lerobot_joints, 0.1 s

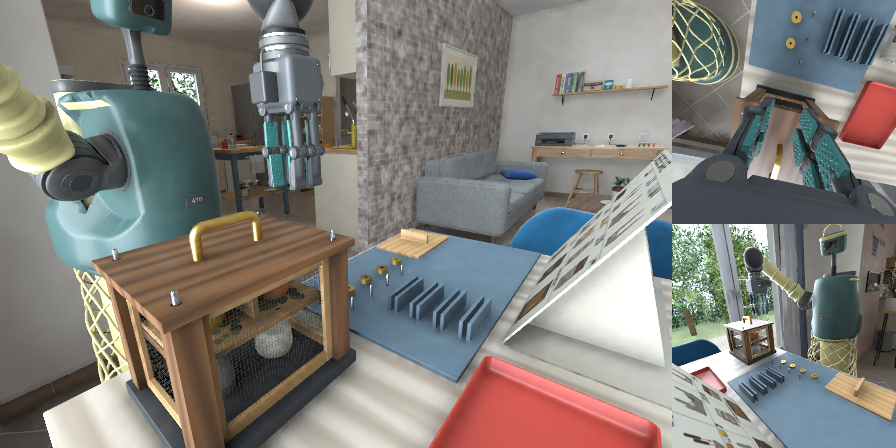R joints 145 35 43 107 -50 -73 -30, 684 -179 265, 1 0 -100, 97 -23 1, 36. Torso joints 490. Base. Camera 970 -546 328, -49 82 -29, 86 50 -3
{"j1.pos": 145.5, "j2.pos": 34.9, "j3.pos": 42.8, "j4.pos": 106.6, "j5.pos": -50.0, "j6.pos": -73.0, "j7.pos": -30.0, "grip.pos": 32, "t1.pos": 489.9, "forward.pos": 0.0, "left.pos": 0.0, "turn_left.pos": 0.0}

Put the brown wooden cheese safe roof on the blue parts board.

{"j1.pos": 147.0, "j2.pos": 39.5, "j3.pos": 40.8, "j4.pos": 107.4, "j5.pos": -52.4, "j6.pos": -75.1, "j7.pos": -34.1, "grip.pos": 32, "t1.pos": 490.3, "forward.pos": 0.0, "left.pos": 0.1, "turn_left.pos": 0.0}
